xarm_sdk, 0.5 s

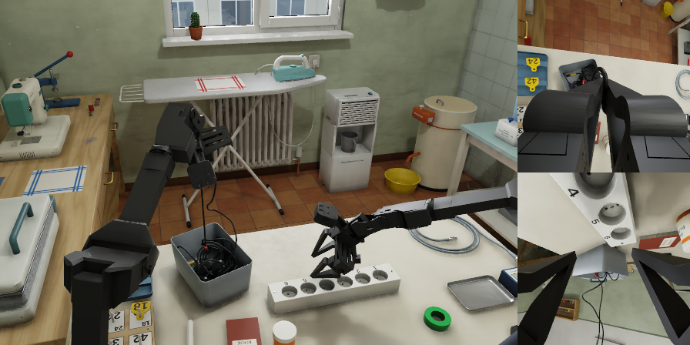R 396 -34 113, 35 57 -74, -89 46 -7, 66. L 539 187 336, 49 -28 -83, -12 -96 26, 0. Camera -299 346 789, 83 -28 -48, -32 -95 1
right.set_servo_cartesian([395.6, -33.5, 112.9, -174.8, 42.0, -113.8])
right.set_gripper_position(849)
left.set_servo_cartesian([538.7, 186.6, 336.4, 162.7, -30.1, 1.6])
left.set_gripper_position(0)

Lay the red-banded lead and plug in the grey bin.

right.set_servo_cartesian([395.7, -33.3, 112.8, -174.8, 41.9, -113.7])
left.set_servo_cartesian([534.6, 190.8, 220.2, 168.6, -5.2, 36.9])
